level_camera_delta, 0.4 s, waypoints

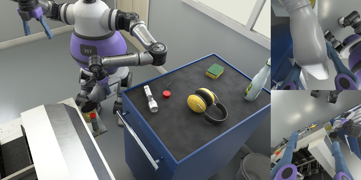R -427 487 807, 0 100 0, 97 0 -24, 100. L -169 851 814, 11 99 11, -72 0 69, 55. Camera 1746, 1 72 69, 100 -1 0

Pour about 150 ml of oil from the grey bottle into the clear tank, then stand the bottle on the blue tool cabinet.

R500500500 L500496500502500498491
